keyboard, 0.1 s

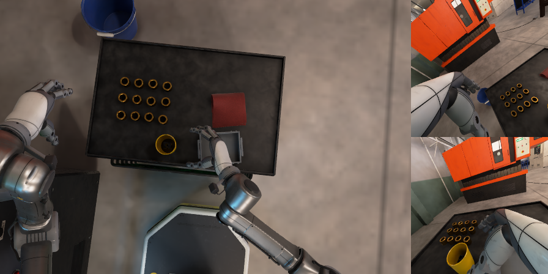R -37 995 51, -77 62 14, 18 0 98, 92, tips 10 -3 134, 25 105 136, 6 105 135, -11 106 131. L -334 736 111, 0 100 0, -11 0 -99, 104, tips 9 10 133, 25 -112 135, 6 -113 135, -11 -113 131. Camera 1869, 1 100 8, 100 -1 0

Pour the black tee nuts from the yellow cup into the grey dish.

R> a3 f5 j1
